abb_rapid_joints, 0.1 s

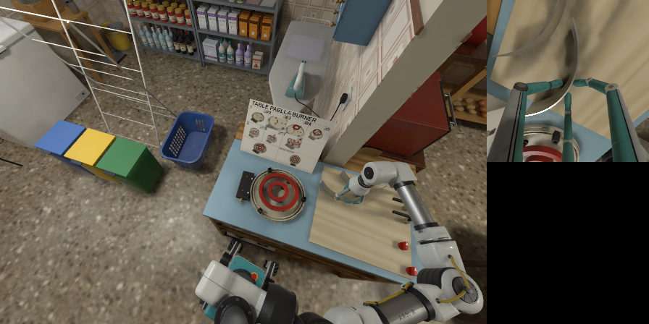R joints 94 50 -91 83 -91 88 23, 599 -259 867, 0 1 -100, -98 -18 0, 25, tips 0 -19 199, 16 10 199, -16 10 199. Torso joints 292. Base. Camera 108 22 1798, 42 23 -88, 47 -88 -1
MoveAbsJ [93.7,50.4,-90.8,83.3,-90.7,88.0,22.6], vmax, fine, tool0;
g_MoveTo 25.1;
Set_thumb [0.0,-19.3,199.4];
Set_index [16.2,9.7,199.1];
Set_middle [-16.1,9.6,199.1];
Set_torso [291.6];
Set_base [0.0,0.0,0.0];

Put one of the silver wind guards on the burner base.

g_MoveTo 14.8;
Set_thumb [0.0,-6.3,196.4];
Set_index [9.2,5.7,199.1];
Set_middle [-9.1,5.6,199.1];
Set_base [0.0,-0.1,0.0];
